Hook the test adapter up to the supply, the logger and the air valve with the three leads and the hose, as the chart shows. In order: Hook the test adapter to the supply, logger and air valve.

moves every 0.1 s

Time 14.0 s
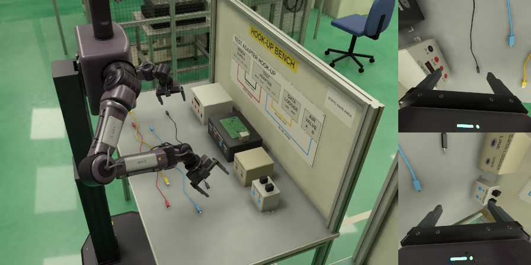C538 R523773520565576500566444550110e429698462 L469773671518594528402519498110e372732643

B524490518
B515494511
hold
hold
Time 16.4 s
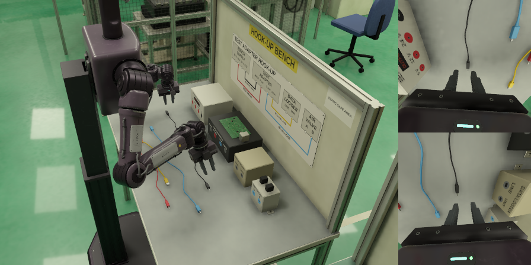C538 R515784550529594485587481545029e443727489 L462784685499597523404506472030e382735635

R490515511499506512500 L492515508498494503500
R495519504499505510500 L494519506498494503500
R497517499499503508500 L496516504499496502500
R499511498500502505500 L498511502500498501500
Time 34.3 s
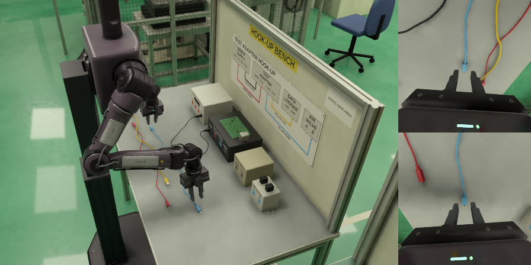C538 R502794520510598481588500547029e413724501 L441794652491598519411500455029e359719649

hold
hold
hold
R500505498500502500500 L499505501500501500500
R500512496500503500500 L498511502500502500500
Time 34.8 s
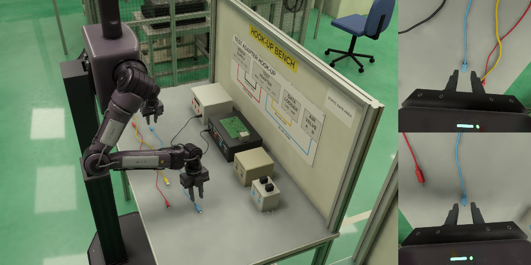C538 R502795519509598481589500546029e414724501 L441795652491598519410500456029e359719649

R501518495500503500500 L498517503500503500500
R501521494500504499500 L498521504500503500500
R501520495 L498520503
R501517496e508502494 L498516503
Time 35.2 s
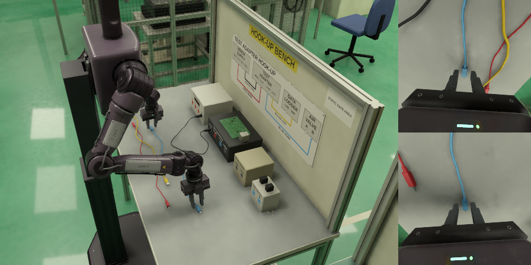C538 R502803517509598481591500542029e417724497 L440803654491598519409500459029e361719653

R501511497e506502497 L499511502
R500506498e503500498 L499507501
Re502500500
hold
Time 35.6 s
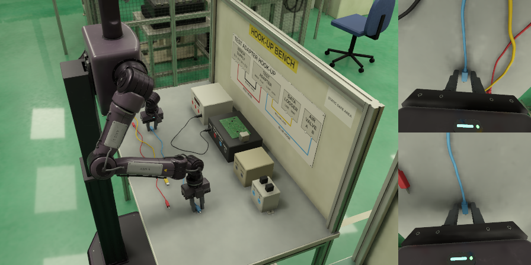C538 R503807516509598481591500542029e419724496 L440807654491598519409500459029e362720654

hold
R499500500500500500471 L499499500500500499471
hold
hold
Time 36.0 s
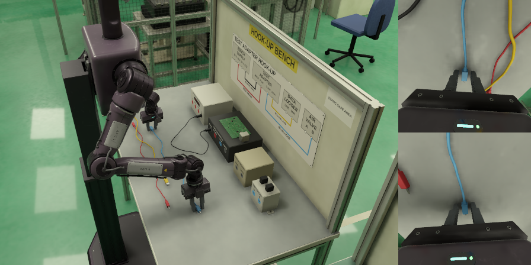C538 R503807516509598481591500542025e419724496 L440806654492598519409500459029e361719655

hold
hold
hold
hold
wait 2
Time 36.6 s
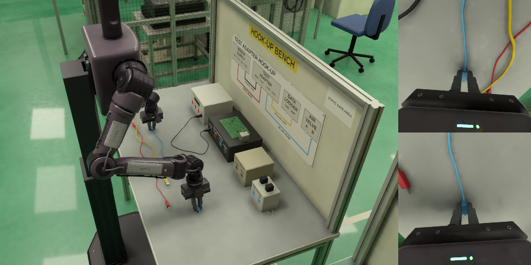C538 R503807516509598481591500542013e418724496 L440806654492598519409500459013e361719655

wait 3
L500501500
hold
hold
R500494501500498500500 L501495499500502500500
R499487502500496500500 L501488497500505500500
R498476504500492500500 L502476495500509500500
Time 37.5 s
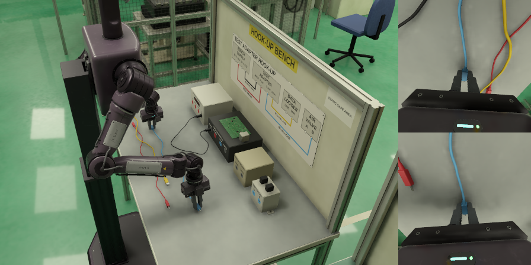C538 R503804517510598481589500545013e417724497 L440804654492598520407500462013e361719655

R497466506500488500500 L503467492500513500500
R500464506500485500500 L509464489500516500500
R507467505500483500500 L516468485500518500500
R516477502500482501500 L527478481500519501500e519518495
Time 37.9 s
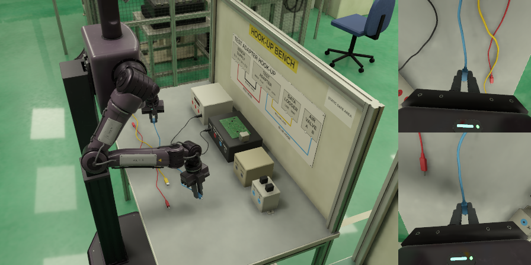C538 R504788520514598485575499566013e412724504 L446788648498598521401501489013e360718655

R523488499500482501500 L535489478500519501500e530525494
R528496497500482500500 L541496476500519500500e536526494
R530499495500483500500 L543499474500519500500e539525494
R530500495500483500500 L542499473499519500500
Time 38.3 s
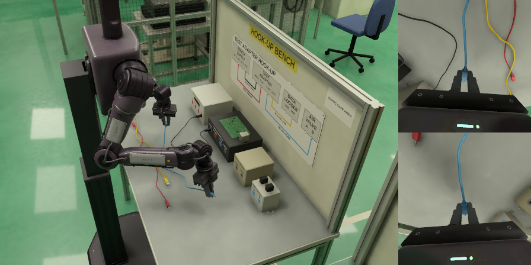C538 R517787519517598489555500584013e419732518 L464787638503598521402499518013e375729654

R529499495500482499500 L542499474499519500500
R528499495499482499500 L541499474500519499500
R528499496500482500500e536510509 L541500474500518499500
R529499496500482500500e538509509 L542500475499519500500
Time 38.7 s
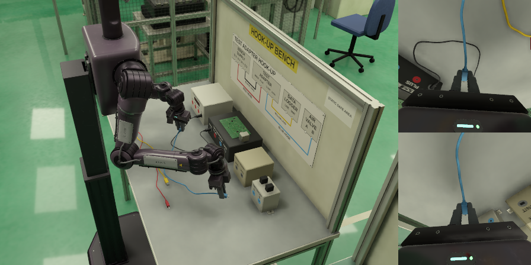C538 R530786517520598494529500596013e433737524 L483787627509598519411500545013e394736650

R530499495500483500500 L542499475499519500500
R529499495500483500500 L541499474500519499500
R528498496500482500500 L541499474500519499500
R528499496500482499500 L541499475499519500500
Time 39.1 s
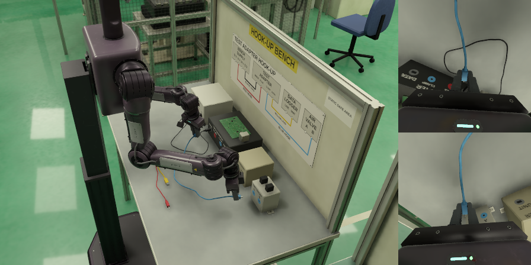C538 R543787515521598500502499600013e449739527 L502787616514598516428499569013e413738645

R528499496500482499500 L540499476499519500500
R524501496500483500500 L535501479500519499500
R520505498500483500500 L528505483500518499500
R514512501500484499500 L519513491499517500500
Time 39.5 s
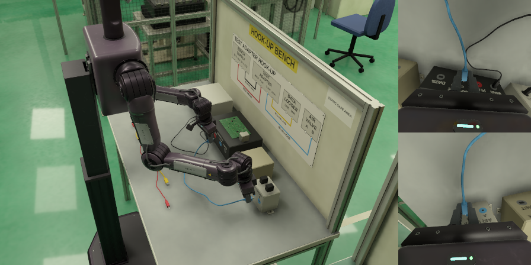C538 R554789514520598506476499597013e462738523 L517789607518598511450499587013e429736641

R509519502500486499500 L512519497499515500500
R504518502500491499500 L506518500499510499500e515493512
R501513501500495500500 L502513501499506499500
R499506501500497500500 L499506502
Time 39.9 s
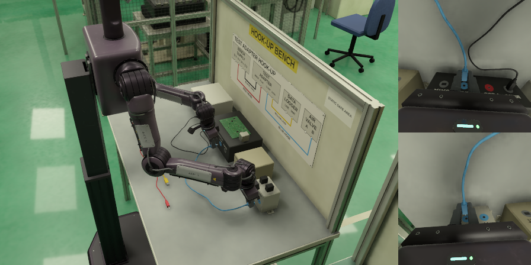C538 R557796514519598508464499593013e463736514 L520796607520598508463500593013e434733646

L498501501500501500500
hold
hold
L499499501
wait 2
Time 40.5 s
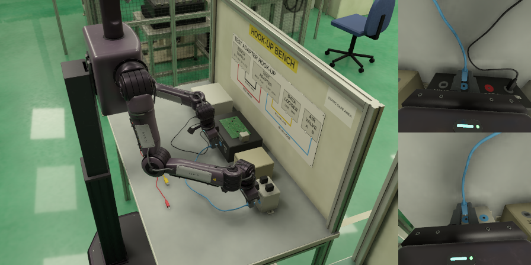C538 R557796514520598508463499593013e463736514 L520796607520598508463500593013e434733646

R498498501 L498499502
hold
hold
hold
L500499501
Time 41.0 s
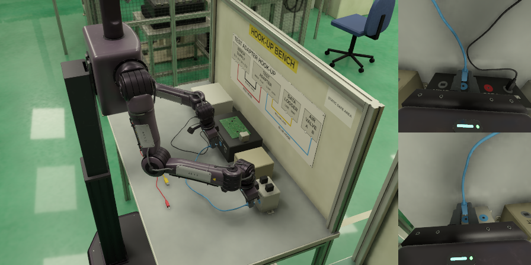C538 R556796515520598508463499593013e463736514 L520796607520598508463500593013e434733646

L501499501
L503498501
L504498502
L505499503
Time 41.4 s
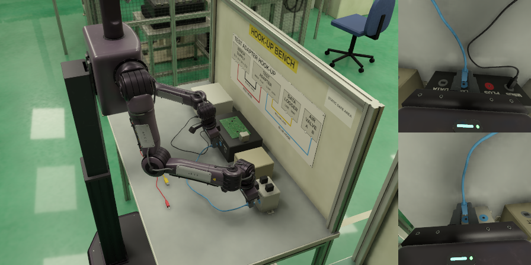C538 R556796515520598508463499593013e463736514 L522796608520598508463500593013e435733646

L505499503500500500500
L505499503
L505499503
L506499503
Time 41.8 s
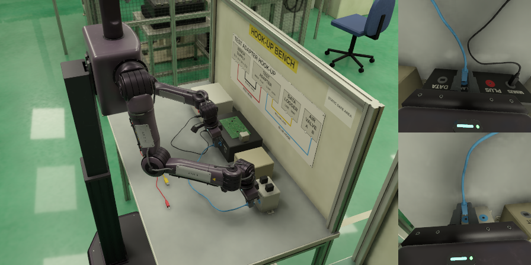C538 R556796515520598508463499593013e463736514 L524795609519598508463500593013e437732645

L507500503
L508500504
L509500504
L510500504
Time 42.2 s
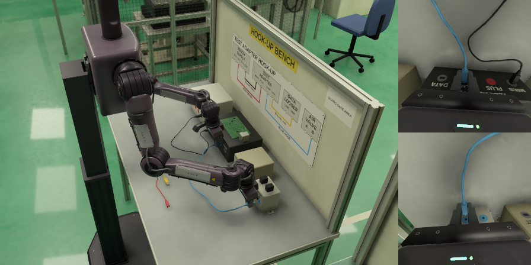C538 R556796514520598508463499593013e463736514 L526795609519598508463499593013e439732644

L507500504
hold
hold
hold
L503500502
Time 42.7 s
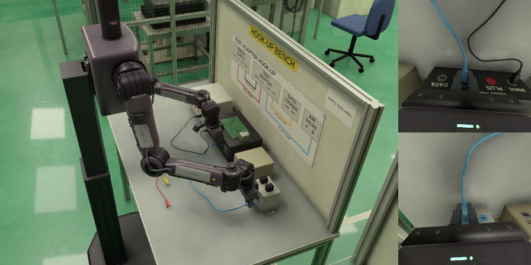C538 R556796514520598508463499593013e463736514 L526795609518598508463499593013e440731644

L500500501
L498500500
L497500500
hold
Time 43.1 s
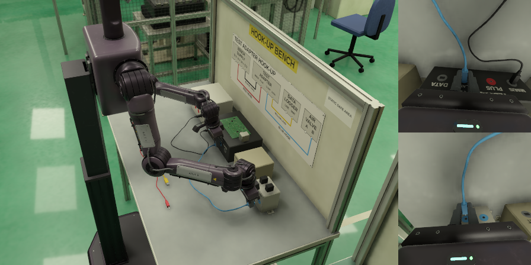C538 R557796515519598508463499593013e463736514 L526796609519598508463500593013e438732645

hold
R499498501 L498500500500500500516
R500498502
R502499502499500500500
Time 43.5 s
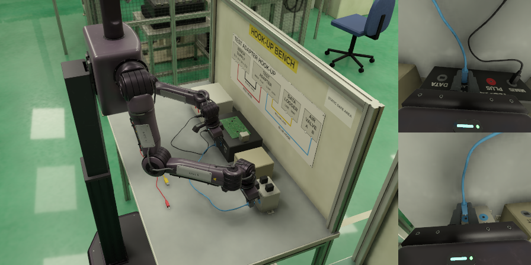C538 R557796515520598508463499593013e463736514 L526796609520598508463500593013e438732645

R504499503
R505498503
R506498502500500499500 L498499500
R506499502
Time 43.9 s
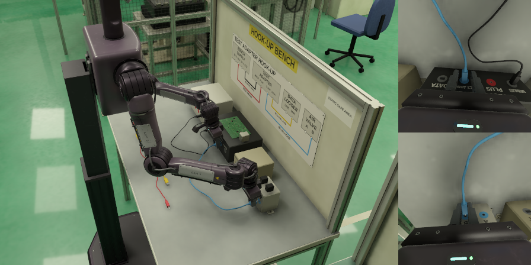C538 R559796516520598508463500593013e465736513 L525796609520598508463500593029e438732645

R505499503
R506498503
R507499504
R508499504
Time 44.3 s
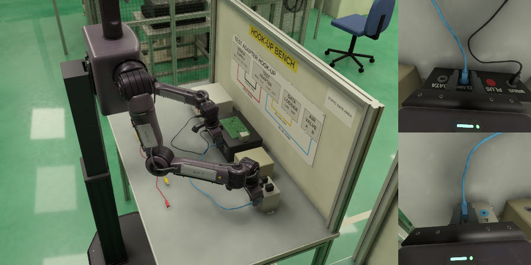C538 R561796516519598507463500593013e467735513 L525796609520598508463500593029e438732645

R509499504
R510499504
R508499504
hold
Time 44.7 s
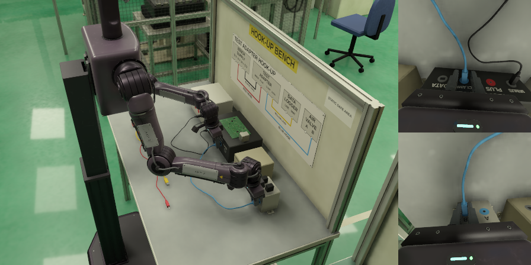C538 R562796517519598507463500593013e469735513 L525795609520598508463500593029e438732645

hold
hold
hold
L501501501
hold
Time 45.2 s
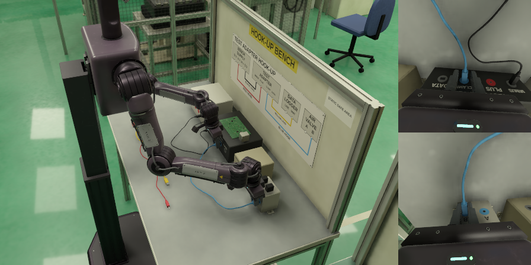C538 R562796517519598507463500593013e469735513 L525796609520598508463500593029e439732645

R507499504
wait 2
R503499502
R499499501
R498499501
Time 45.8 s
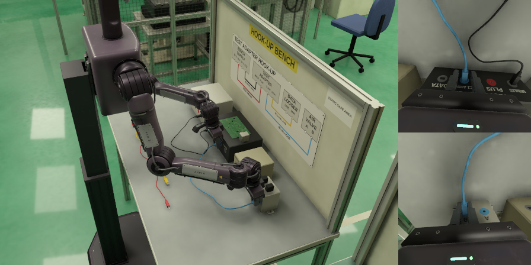C538 R562796517519598507463500593013e468735513 L526796609519598508463500593029e439732645

R497499501
hold
hold
hold
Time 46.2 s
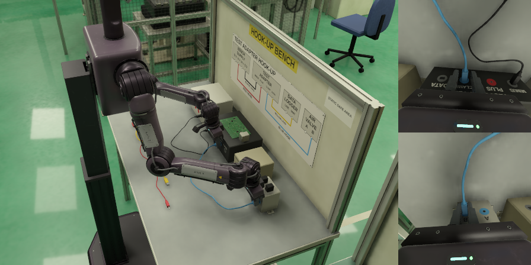C538 R562796517520598508463500593013e467735513 L526796609519598508463500593029e438732645

L499499501
R497499501500500500516
hold
hold
hold
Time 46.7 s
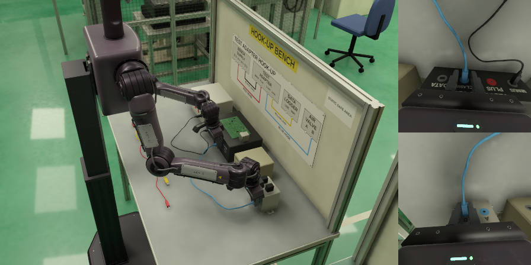C538 R562796517520598507463500593024e467735513 L526796609519598508463500593029e438732645

R497498500
R499498500
R500498501 L499499500
R499494500500501500500 L498494500500498500500
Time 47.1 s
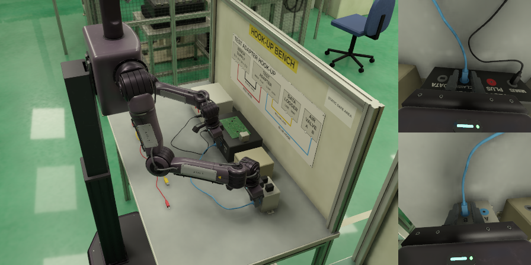C538 R561796517520598508464500593029e467735513 L526796609519598508463500593029e438732645

R496488500500503500500 L496489500500496500500
R493481500500507500500 L493482500500493499500
R489477501500510500500 L488478503500490499500
R483482505500512500500 L481483510500487498500
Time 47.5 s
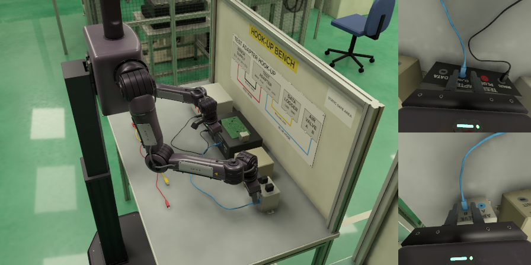C538 R558788517521598505475500597029e465737520 L522788610520598510451501587029e434734642

R478489510500513500500 L473491518501486497500
R471495514500514501500 L464497526501485497500
R465498517500514501500 L457499531501485497500
R462499519500514500500 L454500533501485497500
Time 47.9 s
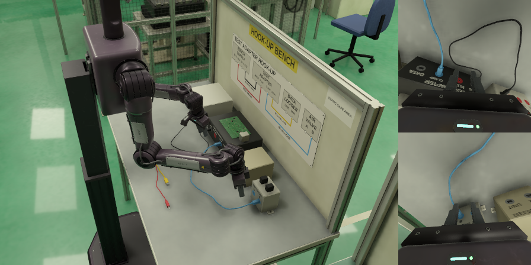C538 R545786523521598501496500600029e453739527 L506786621521596516433502574029e418737649

R462499519500514500500 L454500533500485498500
R462500519500515500500 L454500534500485498500
R463500518500514500500 L454500534500485498500
R463500518500514500500 L455500533500485498500
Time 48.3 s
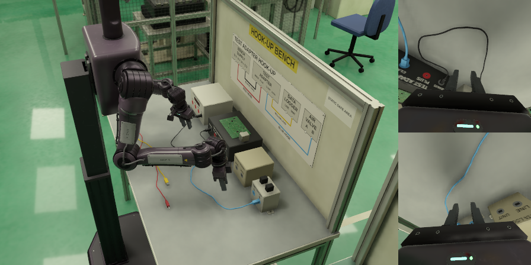C538 R529786531521598496518500598029e435738522 L486786636520596520418505557029e396734659

R463500518500514500500 L454500533499484498500
R462500518500514500500 L454500533499484499500
R462500519500514500500 L454500533499485499500
R463500519501514500500 L454500533499485500500e458474507
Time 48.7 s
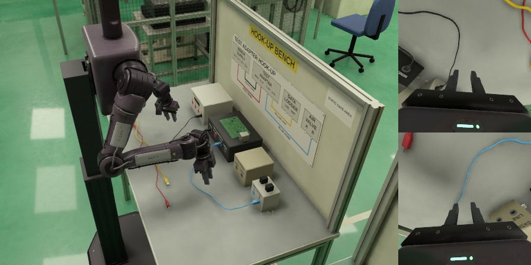C538 R512786539520598491539501592029e424731506 L465786650517596523407508536029e375724665

R463500518501514500500 L454500533499485500500e459473500
R463500518500514500500 L455500532499485500500e459471493
R463500518500514500500 L455500532499485501500e459473483
R463500518501514501500 L455499532498485501500e464476473
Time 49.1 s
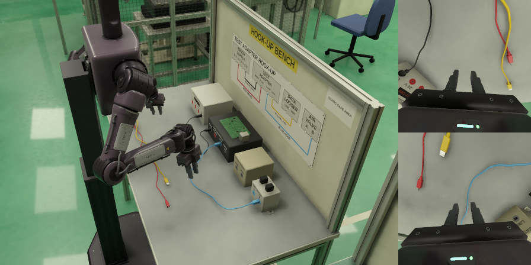C538 R496786547518598487558500582029e427723488 L445787664511597524401508513029e357712661

R462501518501514501500e520492480 L454499533498485501500e469481465
R462500519501514500500e525495484 L454500534499485502500e476488459
R463500518500514500500 L454500534499485503500e485495458
R463500519500514500500 L454500533499485503500e493499464
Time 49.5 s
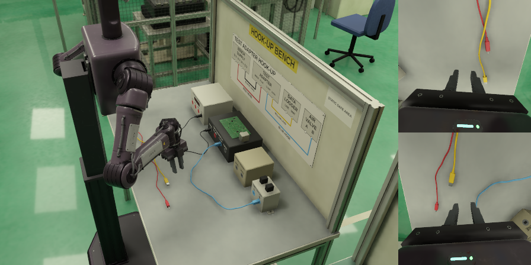C538 R479786555514598484574500567029e439720481 L425786679504597522401506490029e346706644

R464500518501514501500 L455500532499485503500e498502474
R468501516501514501500 L460501529499485503500e502506485
R474503513500514500500 L466503524499485503500e509512487
R483510507500513500500 L477510518499486503500e513518485
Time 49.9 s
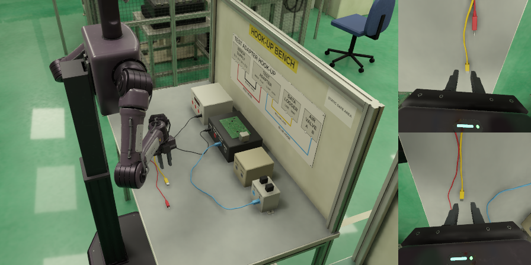C538 R466787561511598481586500550029e446723482 L408788690495598520405502468029e347708635

R491517502501511501500 L487516511499488502500e512515491
R497517498501508501500 L495516505500492501500
R500512497500505500500 L498511502500496501500
L499505501500498501500
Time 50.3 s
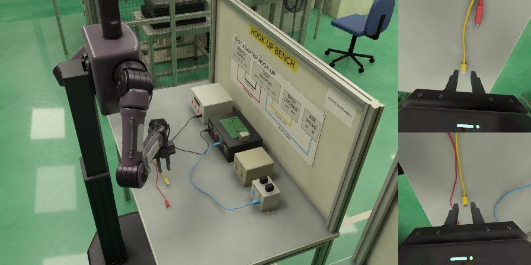C538 R465793560508598481591500541029e447724484 L406794693492598518409500459029e350712633

R500501499
hold
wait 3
R501501498 L500499497
hold
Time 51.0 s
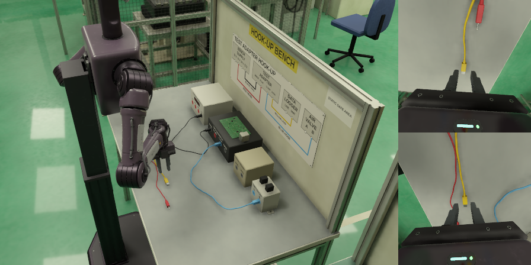C538 R465794560508598481591500541029e447724483 L406794693491598518409500458029e350713633

hold
hold
R501505498500501500500 L500505500
R501511496e506498497 L500511502500501499500
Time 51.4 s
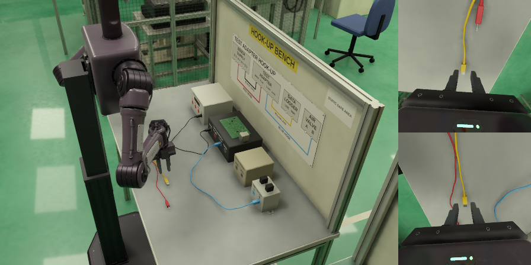C538 R465795560508598481592500540029e447724483 L406795692491598518409500458029e350712633

R502518495501501500500e508498497 L500517504501502499500
R502522495501501500500e507499498 L499520505
R501520495 L498519504
R502516496 L499516503
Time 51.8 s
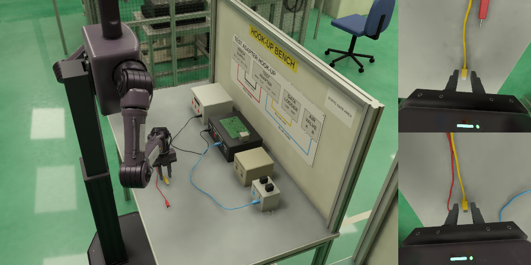C538 R466803558508598481592500539029e450723483 L405803694492598519409500460029e349711637

R501512497 L499511501
R500507498 L499506500
hold
L500500500
